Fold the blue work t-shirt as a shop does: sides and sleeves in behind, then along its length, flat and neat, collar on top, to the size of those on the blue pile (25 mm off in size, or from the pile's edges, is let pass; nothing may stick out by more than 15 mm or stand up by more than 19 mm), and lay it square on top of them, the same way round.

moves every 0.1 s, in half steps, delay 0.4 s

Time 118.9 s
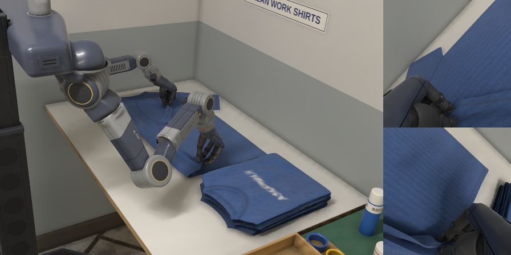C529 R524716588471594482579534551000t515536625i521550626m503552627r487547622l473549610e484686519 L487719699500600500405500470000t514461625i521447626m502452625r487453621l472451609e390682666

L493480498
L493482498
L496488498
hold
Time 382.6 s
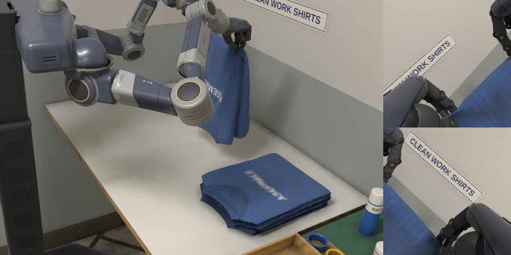C529 R547617598533590529566457561001t516537625i525552626m507552626r490543556l478541551e508620498 L527617640543590506411543490002t516464625i525446627m506446626r490457556l478458551e454645671

hold
hold
hold
hold
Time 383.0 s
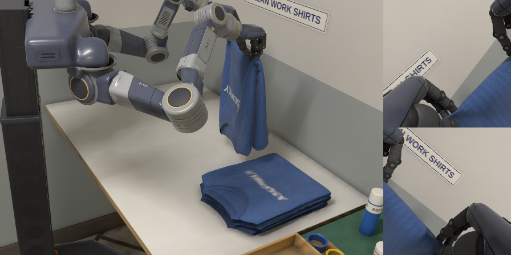C529 R556617584536590524574457551001t516537625i525552626m507552626r490543556l478541551e503620490 L543617628543590500410543503002t517464626i525446627m506447626r490457556l478458551e474645669

hold
hold
hold
hold
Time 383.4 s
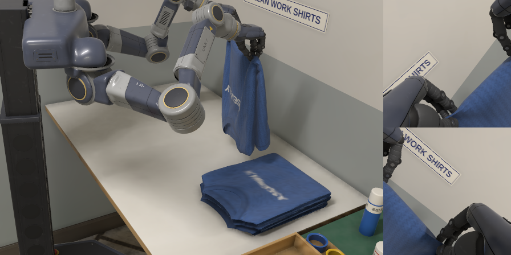C529 R555616583537590524574456551001t516537625i525552626m507552626r490543556l478541551e503620490 L542616627544590500410544503002t517464626i525446627m506447626r490457556l478458551e475645668

hold
hold
R499500501 L499500501
hold
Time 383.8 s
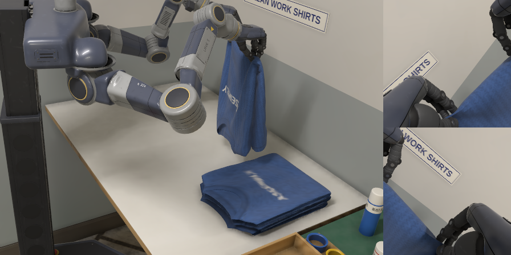C529 R556617583536590524574457551001t516537625i525552626m507552626r490543556l478541551e503620490 L543617627543590499410543503002t517464626i525446627m506447626r490457556l478458551e475645668

hold
hold
hold
hold
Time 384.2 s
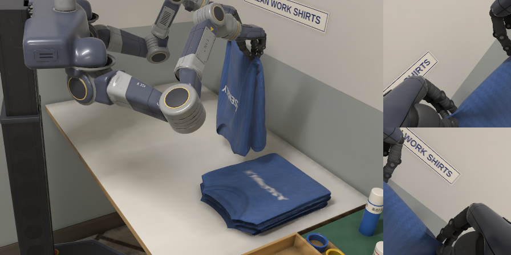C529 R556617583536590524574457551001t516537625i525552626m507552626r490543556l478541551e503620490 L543617627544590499410544503002t517464626i525446627m506447626r490457556l478458551e475645668

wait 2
L497496500e509518469
Le517536437
Le518538426
Le515534423
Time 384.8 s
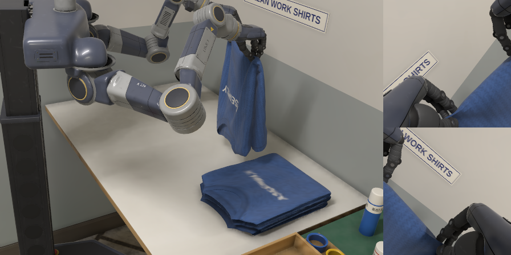C529 R556617583536590524574457551001t516537625i525552626m507552626r490543556l478541551e503620490 L543617627544590499410544503002t517464626i525446627m506447626r490457556l478458551e475645668

Le512526420
Le508520421
Le505516421
Le502510421
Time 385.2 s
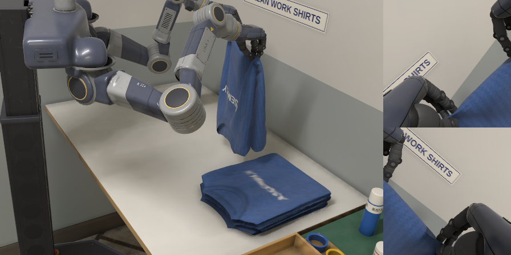C529 R556617583536590524574457551001t516537625i525552626m507552626r490543556l478541551e503620490 L543617627543590499410544503002t517464626i525446627m506447626r490457556l478458551e478651658

Le500504421
R497498500 L497498500e498498425
R499498490 L498498489500498500500e497498445
R501496477499498501500 L496498476e498496469
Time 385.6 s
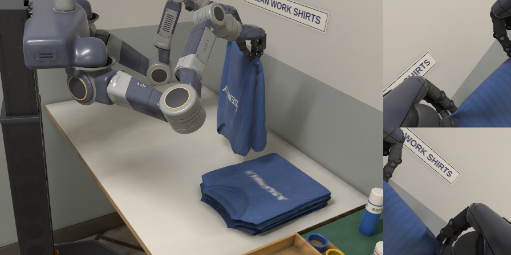C529 R556617583536590524574457551001t516537625i525552626m507552626r490543556l478541551e503620490 L543617627543590499410543503002t517464626i525446627m506447626r490457556l478458551e480656640

R501496469 L497496467500498503500
R500498465500498503500 L497498462500496503500
R500498462498496504500 L497498456500496503500
R501498458498496504500 L496498455500496503500
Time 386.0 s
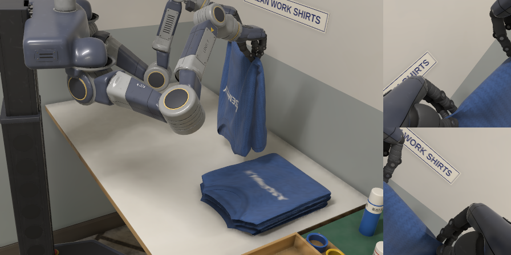C529 R556617581536590524574457551001t516537625i525552626m507552626r490543556l478541551e503620489 L543617625543590499410543503002t517464626i525446627m506447626r490457556l478458551e480656625

R500498456 L493496452499498501500
R499496455500498503500e481510477 L493498449497498503500
R497496453498496504500e479506478 L492498447498496504500
R496496449498496504500e479508478 L490496446498496504500
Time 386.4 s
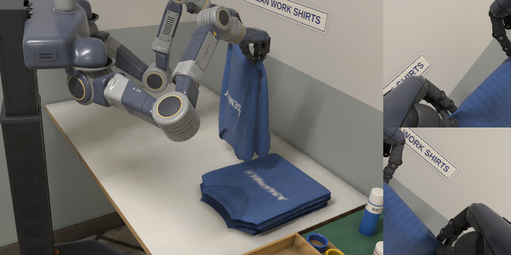C529 R557617573533591524574459554001t516537625i525552626m507552626r490543556l478541551e500623485 L543617616541591500409541501002t517464626i525446627m506447626r490457556l478458551e480655620

R495498447498496504500 L488498443498496504500
R495498447497496506500 L488498443498496504500
R492496447498496504500 L485496443498496504500
R490498446498496504500 L482498443498496504500e484488457
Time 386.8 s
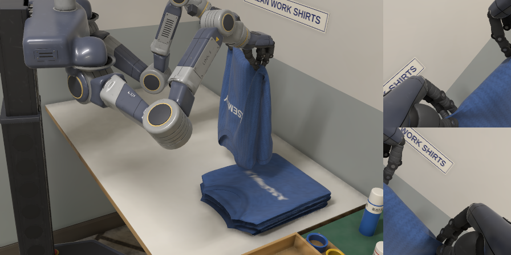C529 R557617563530592524574461555000t516537625i525552626m507552626r490543556l478541551e495625480 L542617605538592500408538498002t517464626i525446626m506447626r490457556l478458551e479653615

R489498444498496504500 L479498443498496504500
R486498444497496506500 L476498443498496504500
R483498447497496506500 L475498444498496504500
R482498449496496504500 L473498445496496504500
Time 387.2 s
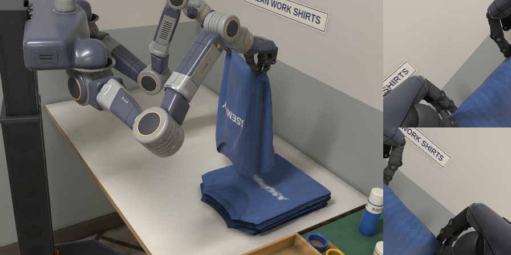C529 R556617550527593524573464558000t516537625i525552626m507552626r490543556l478541551e490628475 L540617592535594500407535494002t517464626i525446626m506447626r490457556l478458551e478651608

R482498449497498503500e476502484 L471498445496498504500
R479498448497498503500e472500482 L468498445
R475496447496498504500 L465498445497500503500
R475496447496498504500 L463498447496498504500
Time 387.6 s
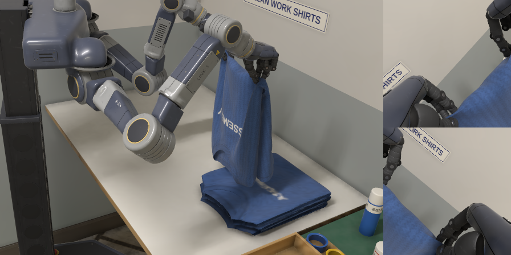C529 R554617538522595523573468561000t516537625i525552626m507552626r490543556l478541551e485631472 L535617579532595500406532491002t516464626i525446626m506447626r490457556l478458551e475648599

R473500448497500506500 L462500448
R472498450498500504500 L462498448497500503500
R472498450497500503500 L463498449497500503500
R470498451496498504500 L462498451497500503500
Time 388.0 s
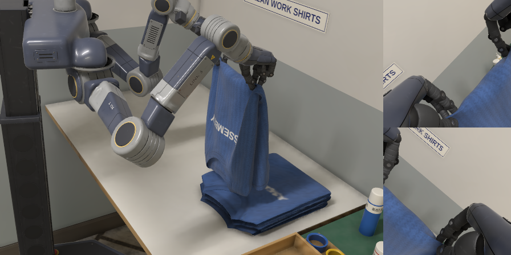C529 R549617526520596521572471563000t516536625i525552626m507552626r490543556l478541551e480631468 L529617566530596498405529489002t516464626i525446626m506447626r490457556l478458551e471646592

R469498455496498504500e471494486 L462500454497500503500
R469498458497500503500e472498488 L462498456497500503500
R470500462497500503500e479504492 L463498461497498503500
R470500465497500503500e479500492 L464498462497498503500
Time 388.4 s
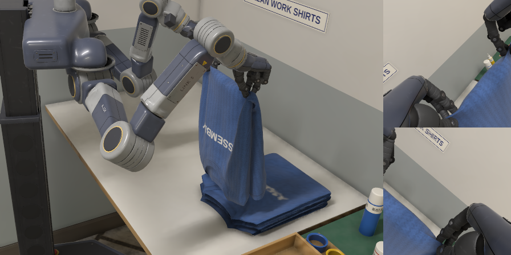C529 R544617514517597519573474563000t516536625i525552626m507552626r490543556l478541551e474632465 L521617554527596496404527488002t516464626i525446626m506447626r490457556l478458551e467644586

R470498468497500503500 L467500465498500504500
R470498471497500503500 L467500468498500504500
R473498474497500503500 L467498471497500503500
R474500475498500504500 L470500474497500503500e474494478
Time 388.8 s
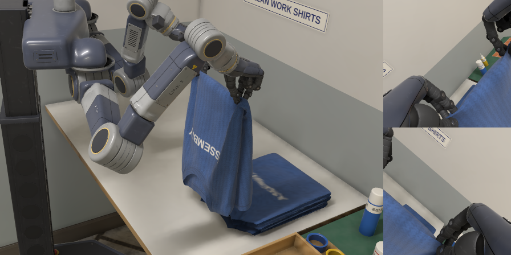C529 R538617505515597517573477564000t516536625i525552626m507552626r490543556l478541551e468633462 L514617544525597494404524487002t516464626i525446626m506447626r490457556l478458551e463642580

R475500479498498504500 L474500478497500503500e471496478
R477500481497500503500 L477500481e475498482
R485498490 L483500488499500501500
hold
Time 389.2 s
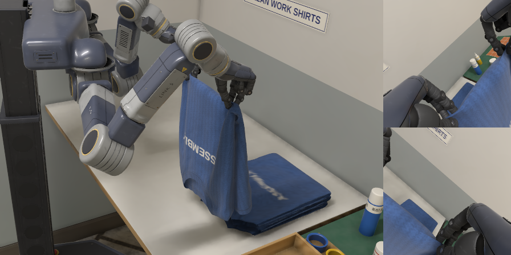C529 R532617498513598516574480565000t516536625i524552626m507552626r490543556l478541551e464633461 L507617536523597493403522486002t516464626i525446626m506447626r490457556l478458551e459639576

R497498503
hold
hold
hold
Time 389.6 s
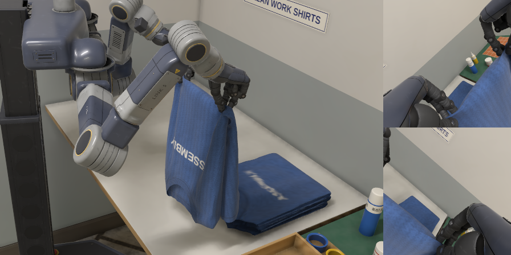C529 R529618494511598515574482565000t516536625i524552626m507552626r490543556l478541551e461633460 L504618532521597492403520486002t516464626i525447626m506447626r490457556l478458551e454639572

L494498503
R496496501
hold
L497498503
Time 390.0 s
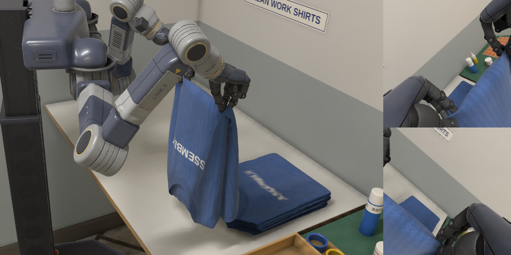C529 R529618494511598515574482565000t516536625i524552626m507552626r490543556l478541551e461633460 L504618533521597492403520486002t516464626i525447626m506447626r490457556l478458551e454639572

R497498503
hold
hold
hold
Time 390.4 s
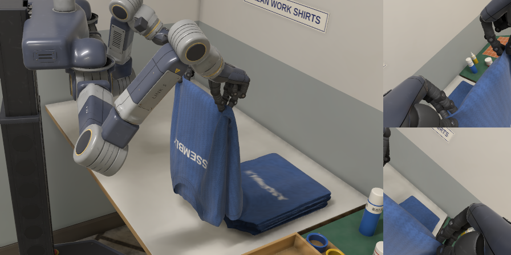C529 R529617494511598515574482565000t516536625i524552626m507552626r490543556l478541551e461633460 L504618533521597492403520486002t516464626i525447626m506447626r490457556l478458551e454639572

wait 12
R496506501e499508499 L497506503e494508497
R496522501e499524499 L497522503e497524497
R497538503e500540500 L496538501e500538500
R499548501e500548500 L497548503e500546500
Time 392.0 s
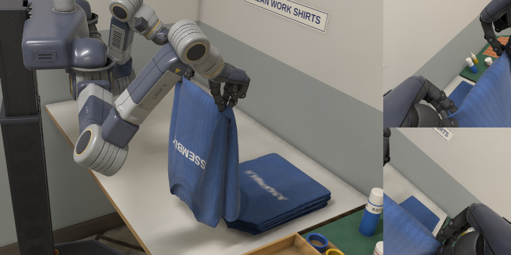C529 R529618494511598515574482565000t516536625i524552626m507552626r490543556l478541551e461633460 L504617533521597492403520486002t516464626i525447626m506447626r490457556l478458551e454639572

R499552501e499552501 L497552503e499552501
R496544501e500548500 L496546501e499546501
R496536501e500540500 L496538501e500538500
R496528501e503532500 L497528503e500528497
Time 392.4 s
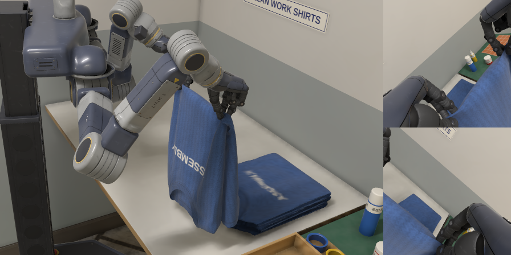C529 R529624494511598515574482565000t516536625i524552626m507552626r490543556l478541551e461638460 L503624533521597492403520486002t516464626i525447626m506447626r490457556l478458551e453644572

Re503518500 Le500514497
R497500503
L496498501
hold
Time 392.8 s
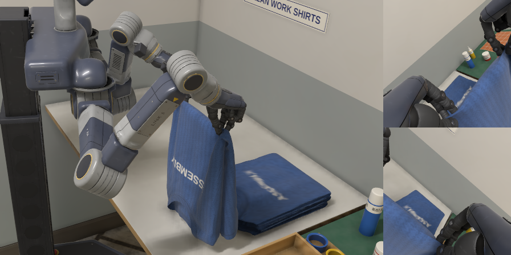C529 R529634494511598515574482565000t516536625i524552626m507552626r490543556l478541551e460648460 L503634533521597492403520486002t516464626i525447626m506447626r490457556l478458551e453654572

hold
hold
R503506503 L501506504
R507514507 L507514507e494516500
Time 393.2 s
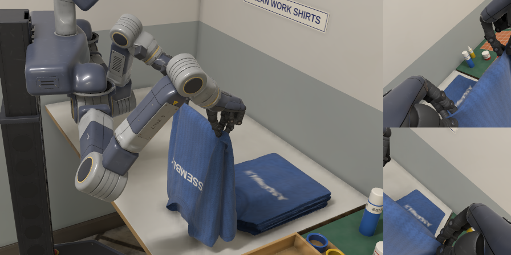C529 R528635494511598515574482565000t516536625i524552626m507552626r490543556l478541551e461650460 L504635533521597492403520486002t516464626i525447626m506447626r490457556l478458551e453656572

R511518509 L511520509e492522500
R514518509 L512520510e494518500
R515518510500498500500 L515518510e498518504
R517518512 L515518510
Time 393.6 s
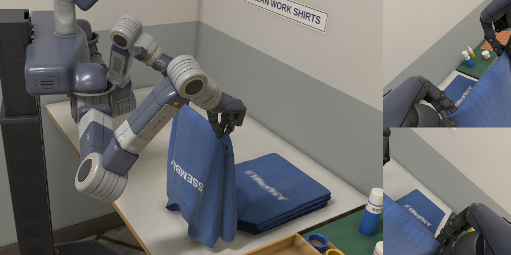C529 R529636494511598515574482565000t516536625i524552626m507552626r490543556l478541551e461651460 L504636533521597492403520486002t516464626i525447626m506447626r490457556l478458551e453657572

R518516513 L518516513
R519514515 L521516516
R522514518 L522514518501500499500
R526512519500500497500 L523512519
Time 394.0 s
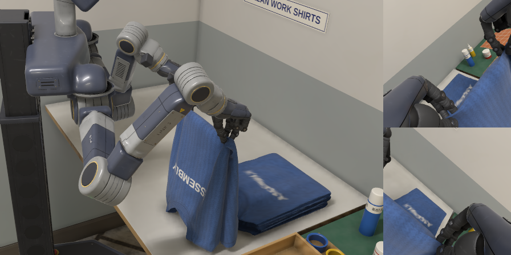C529 R533640496510598515573482566000t516536625i524552626m507552626r490543556l478541551e463653461 L508640535521597492403520486002t516464626i525447626m506447626r490457556l478458551e452661572

R528510521502500496500e514506506 L528512521502500496500
R529510522e514504506 L530510524
R530508524500500497500e518504508 L530508524502500496500
R532506525502500496500e524504511 L532506525
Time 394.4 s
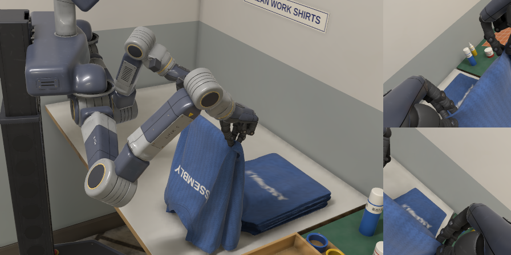C529 R538644500511598515573482566000t516536625i524552626m507552626r490543556l478541551e466655462 L513644538521597492403520486002t516464626i525447626m506447626r490457556l478458551e454664575

R532504525e522500509 L532504525
R533502524 L532502525500500497500
R535498525500500497500 L535500525
R533498526502500496500 L536498527501500499500
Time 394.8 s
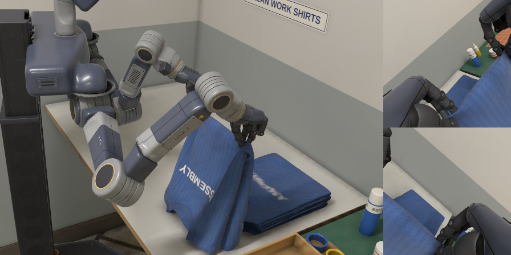C529 R545646504513598516573480565000t516536625i524552626m507552626r490543556l478541551e469656464 L520647543524597493404523487002t516464626i525446626m506447626r490457556l478458551e457667578

R535500525 L535500528501500499500
R535500525 L535500525500500497500
R535498525500502497500 L535500525500500497500
R532498525502502496500 L532498525502500496500
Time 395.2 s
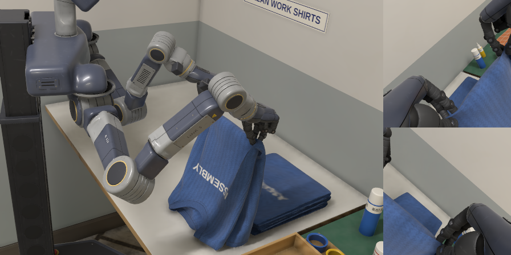C529 R554647510514598517572478565000t516536625i524552626m507552626r490543556l478541551e475655466 L528647548525597494404524487002t516464626i525446626m506447626r490457556l478458551e460668581

R530500524e519494512 L530500524
R528502521 L528502521
R526504519 L525506521
R525510521500500497500 L523510519501500499500
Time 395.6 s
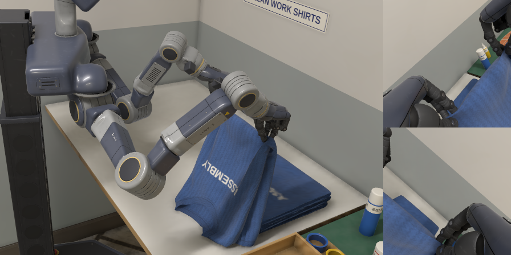C529 R562648515515597517573477565000t516536625i524552626m507552626r490543556l478541551e481654469 L537648554526596495404525487002t516464626i525446626m506447626r490457556l478458551e464668584

R523514519 L523514519
R522518518501500499500 L522518518
R521520516 L521522516
R517524515 L518524516500500497500
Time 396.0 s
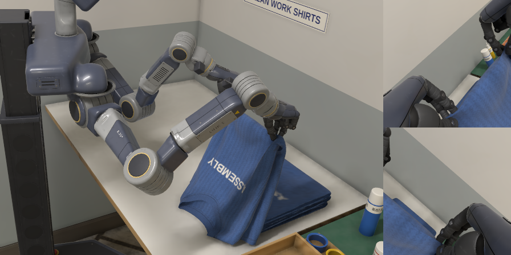C529 R569649519516597518573476565000t516536625i524552626m507552626r490543556l478541551e486653472 L543649558527596495404526487002t516464626i525446626m506447626r490457556l478458551e466667587

R515524513 L517524515
R515524513 L515524513
R514522512500500497500 L514524512
R512522510e504506504 L511522512
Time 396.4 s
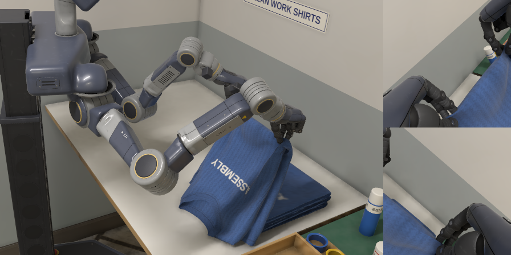C529 R574653523517597519572475564000t516536625i525552626m507552626r490543556l478541551e489655475 L549653561527596496404526487002t516464626i525446626m506447626r490457556l478458551e467669590

R510520510 L510520510
R507516507 L505516509
R503510506 L503510506
hold
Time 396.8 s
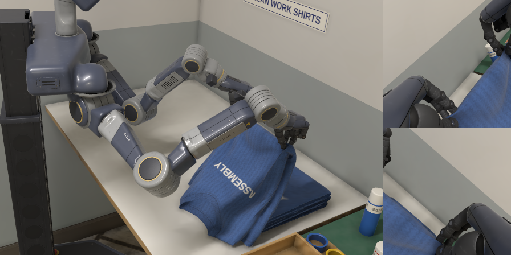C529 R578659525518597519572474564000t516536625i525552626m507552626r490543556l478541551e490658477 L553659564528596496405527487002t516464626i525446626m506447626r490457556l478458551e468673593

hold
hold
hold
hold
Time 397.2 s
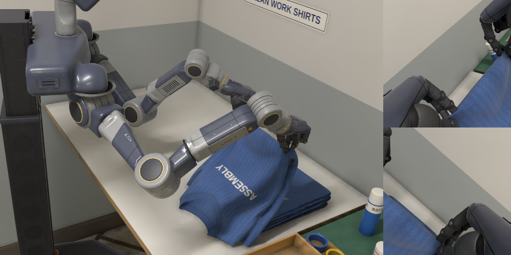C529 R580663527518597519572474564000t516536625i525552626m507552626r490543556l478541551e491660478 L554662565528596496405527487002t516464626i525446626m506447626r490457556l478458551e467675594

hold
R503504506 L503504506501500499500
R508510509 L508512509
R514516512 L514516512
R517518512501500499500 L517518512
R515520513 L517520512500500497500
R518520513500500497500 L518520513
R519522515500500497500 L518522516501500499500
